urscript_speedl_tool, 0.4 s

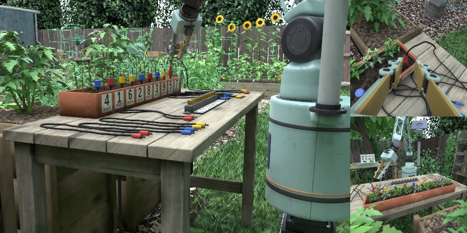R 8 15 1839, -21 72 66, 93 -6 35, 32. Camera 228, 0 18 98, 100 -1 0

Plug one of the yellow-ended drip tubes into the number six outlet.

speedl(in_tool([0.021, 0.144, -0.041, 0.22, -0.17, -0.64]), a=5)
rq_move(171)
